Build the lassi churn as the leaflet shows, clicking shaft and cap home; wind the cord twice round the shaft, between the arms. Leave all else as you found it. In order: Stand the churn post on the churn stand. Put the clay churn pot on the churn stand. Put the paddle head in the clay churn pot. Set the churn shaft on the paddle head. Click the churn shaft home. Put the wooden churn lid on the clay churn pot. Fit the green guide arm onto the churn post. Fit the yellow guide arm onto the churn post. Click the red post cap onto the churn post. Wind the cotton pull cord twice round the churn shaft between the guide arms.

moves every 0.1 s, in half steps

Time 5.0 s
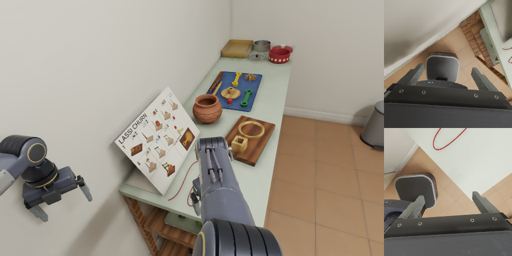C539 R500658349500600500588500548110e502573276 L395638340500600500588500547110e376579264

R499498498 L499498498
R499494498 L499496498
R499486498e500488500 L499488498e500488500
R501476498e500476500 L499476496e500476500
R501464498e499464502 L501464496e500464500
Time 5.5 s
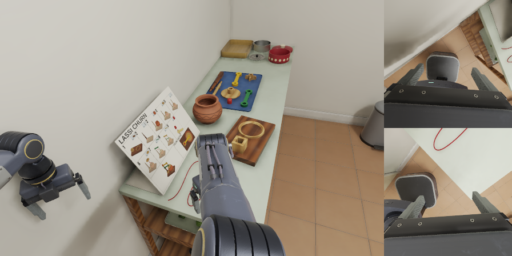C539 R500654350500600500588500548110e502571275 L395635339500600500588500548110e376576264

R499456498e500460500 L501456498e500460500
R499446498e501456498 L499446498e502456501
R499446498e501456498 L499446498e500456500
R499450498e501458498 L499452498e500458500
R499458498e500458500 L499460498e500460500
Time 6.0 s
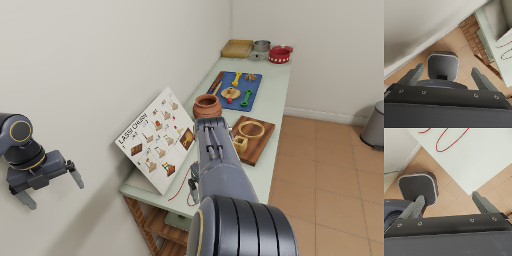C539 R500641350500600500588500548110e502560275 L395622340500600500588500548110e376565264

R501458498e500458500 L499458498e500458500
R501458496e500458500 L501456498e500458500
R499460498e500458500 L501458498e500458500
R499458498e500458500 L499460498e500458500
R499456498e500456500 L499458498e500458500
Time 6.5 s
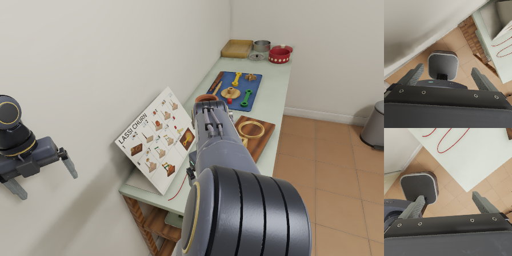C539 R500630350500600500588500548110e502549275 L395611340500600500588500548110e376554264

R499456496e500458500 L499456496e500458500
R499456496e500458500 L499456496e500458500
R499456498e500458500 L499456498e500458500
R501456498e500458500 L499456498e500458500
R501456498e499456502 L499458498e500458500
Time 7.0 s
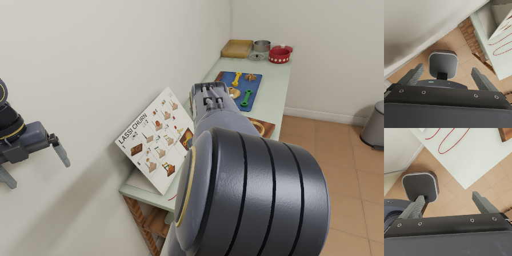C539 R500619350500600500588500548110e502538275 L395599340500600500588500548110e376543264

R499458498e499456502 L499458496e498458499
R499460498e499458502 L499460498e498458499
R499464498e499458502 L499464498e500458500
R499476496e499466504 L501476498e500466500
hold
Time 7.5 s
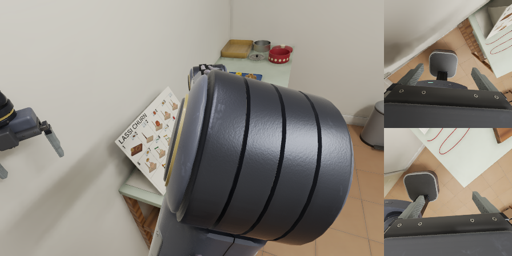C539 R500611350500600500588500548110e502527275 L395591340500600500588500548110e376532264

R499496498 L499496496
hold
hold
hold
hold
B499498502
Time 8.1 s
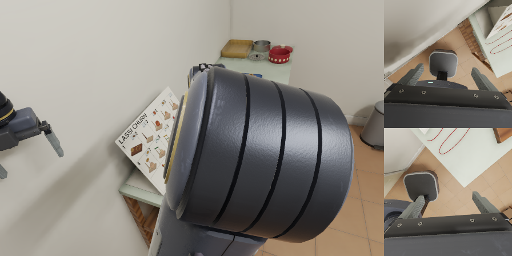C539 R500611350500600500588500548110e502526276 L395591340500600500588500547110e376531264

B496495506
B492491511
B489486515
B486481520
R502498499 B482477525
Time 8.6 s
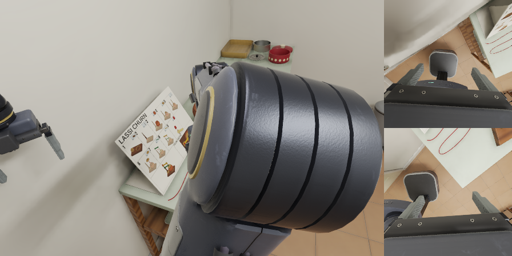C539 R502611351500600500586500551110e507526277 L397591336500600500586500551110e382531260

B479474530
B476470535
B474466538
B471461543
B469458547
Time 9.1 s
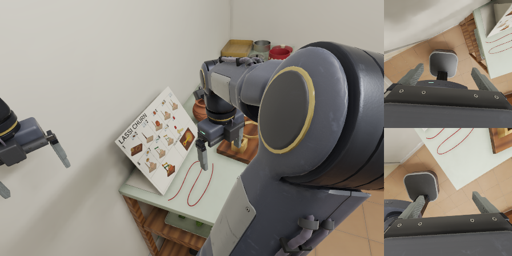C539 R506611355500600500579500561110e523526283 L404591328500600500579500561110e400531249

B467455549
B464451554
B463450555
B461448558
B459444561
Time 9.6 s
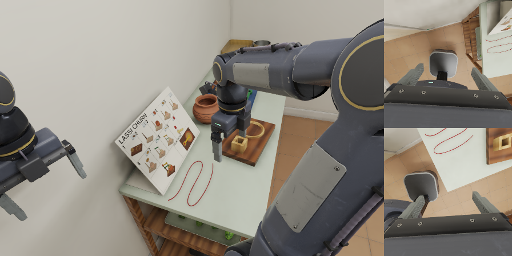C539 R514611364500600500564500576110e544526296 L420591316500600500565500576110e430531239

B458442564
B458442564
B457440566
B456439566
B456439566
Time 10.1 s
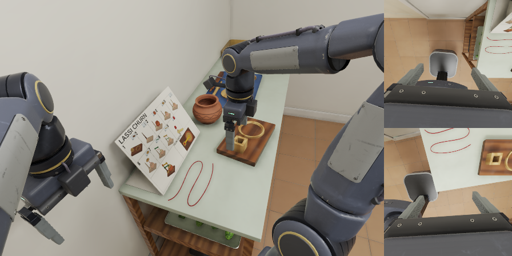C539 R521611376500600500544500590110e565526317 L441591307500600500544500590110e469532234

B455438568
B456438568
B455438569
B456438568
B457441565
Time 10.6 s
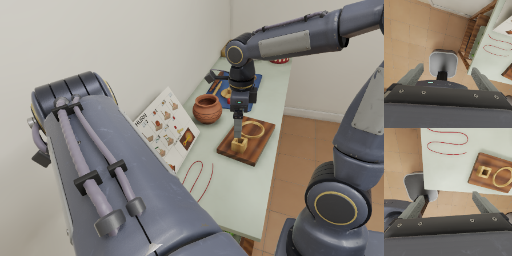C539 R524611389500600500521500598110e581526343 L463591303500600500521500598110e509532239

B458442564
B459444561
B460445560
B463449556
B465452554
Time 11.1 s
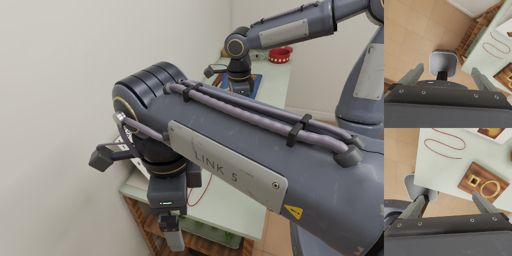C539 R524611402500600500498500600110e590526370 L484591304500600500498500600110e542531252

B466454551
B468458547
B470461543
B473465539
B476468535
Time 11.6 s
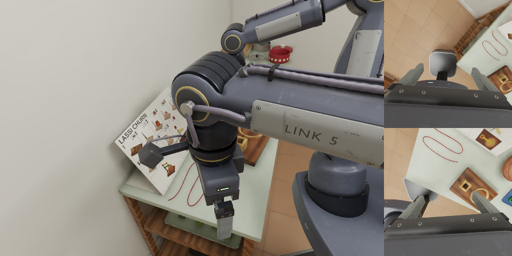C539 R522611411500600500481500598110e593526391 L499591308500600500481500598110e566531267

B479472531
B482476527
B485481522
B488485517
B491489512
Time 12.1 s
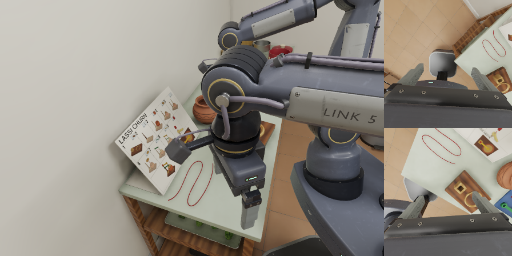C539 R520611416500600500472500596110e593526403 L507591311500600500472500596110e577531276

B495494507
B498497503
B497496500
B493490500
B488483500
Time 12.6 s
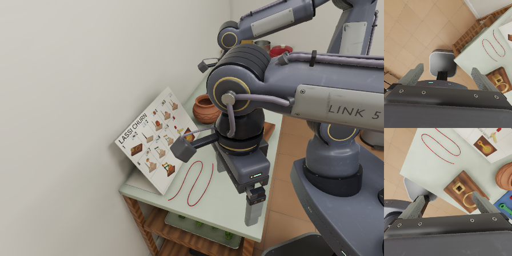C539 R520611418500600500471500596110e593526406 L509591313500600500471500596110e579531280

B483476501
B478470501
B475465501
B472460500
B468455500
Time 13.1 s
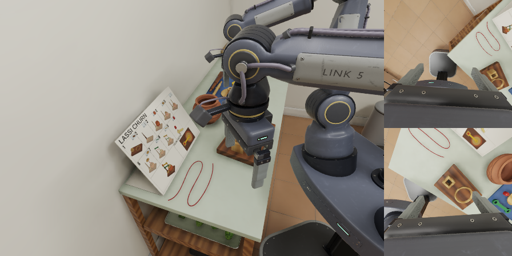C539 R526611435500600500471500596110e600526425 L515591330500600500471500596110e586531299

B464451501
B462448501
B460444501
B459442501
B458441501
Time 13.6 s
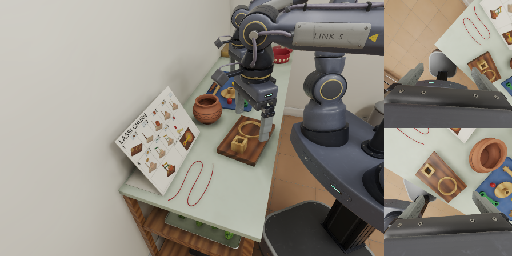C539 R537611470500600500470500596110e610526458 L527591365500600500471500596110e598531332

B458441501
B458441501
B459443501
B459443501
B460445501
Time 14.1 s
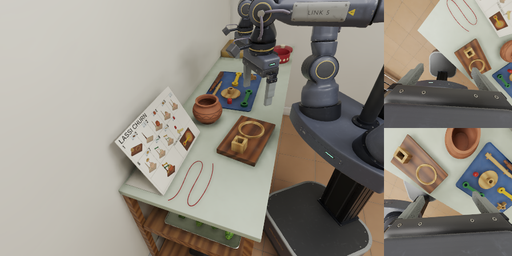C539 R549611506500600500470500595110e622526494 L539591401500600500470500595110e610531368

B463448501
B467453501
B470457501
B473462501
B476467501
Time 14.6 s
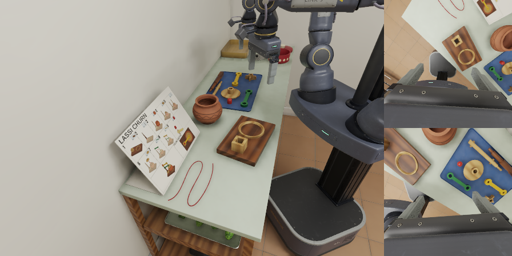C539 R558611535500600500470500595110e631526523 L548591429500600500470500595110e619531396

B481474500
B485480500
B490486500
L501500496 B494492501
hold
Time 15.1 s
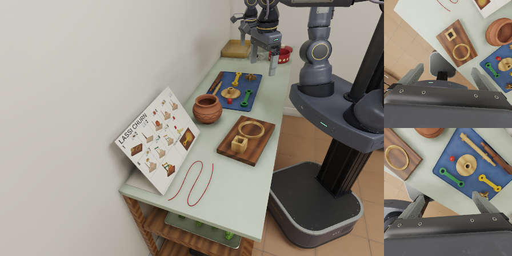C539 R562611546500600500470500595110e635526534 L552591441500600500470500595110e623531408

hold
hold
hold
hold
hold
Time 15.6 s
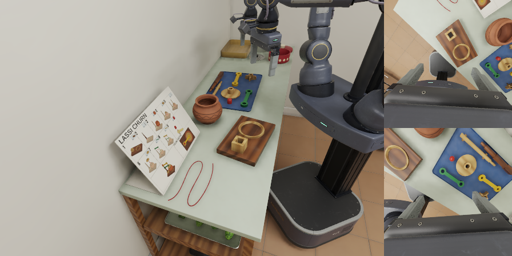C539 R562611546500600500470500595110e635526534 L552591441500600500470500595110e623532408

hold
R497512518502494499460
R489528541505488495460
R481546561508484492460
R476558579509478488500
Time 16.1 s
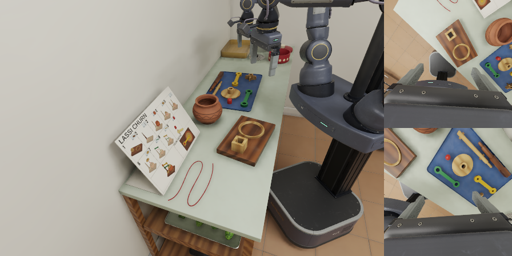C539 R560615552503600502464499593110e627527535 L552591441500600500470500595110e623532408

R472562586511476489500
R471562590511474489460
R473562590511474489460
R473564592513474489471
R471564590513474489500
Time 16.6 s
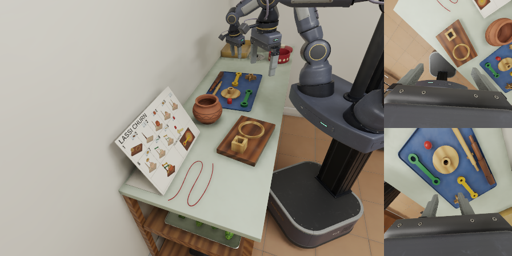C539 R551634577513598514442496581037e602533539 L552591441500600500470500595110e623531408

R469564591513474489500
R469564591511476491500
R469564591511474491500
R469562589513474489500
R469560589513474489500
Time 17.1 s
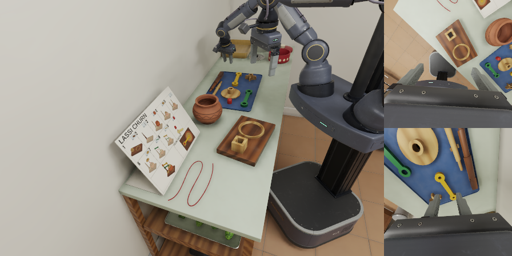C539 R543651602519594528424496565037e583550547 L552591441500600500470500595110e623531408

R469562589511474489500
R469562591511474489500
R467560589513476491500
R468558585513476491500
R476544566510480492500
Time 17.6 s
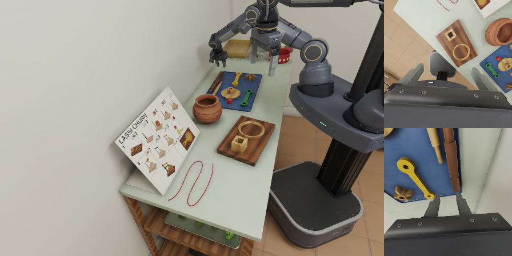C539 R534668625521589542411499546037e571573556 L552591441500600500470500595110e624531408

R483530545507486496500
R491514525504492499500
hold
hold
hold
hold
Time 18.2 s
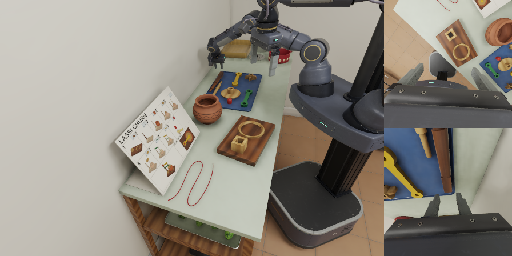C539 R532673632520587546408500540037e569581559 L552591441500600500470500595110e624531408

hold
R502494499
hold
hold
hold
R505520497
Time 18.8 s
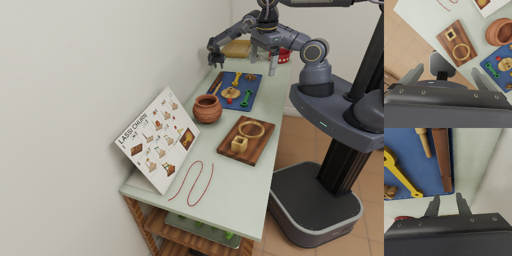C539 R532672632520587546408500540037e569581559 L552591441500600500470500595110e623531408

R507544498
R507560498
R505560497
R505556497
R502544499500500500500
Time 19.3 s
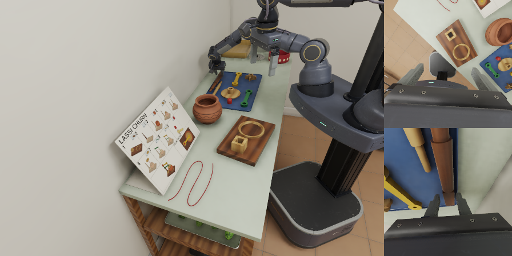C539 R532685631520587546408500540037e567590560 L552591441500600500470500595110e623531408

R502524499
hold
hold
hold
R502498499500500500463
hold
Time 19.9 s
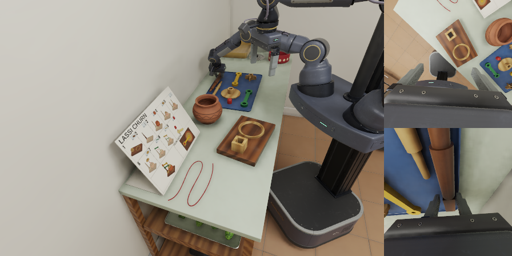C539 R532690631520587546408500540037e567593560 L552591441500600500470500595110e624531408

hold
hold
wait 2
R501494498
R501476496
R501456490498498499500
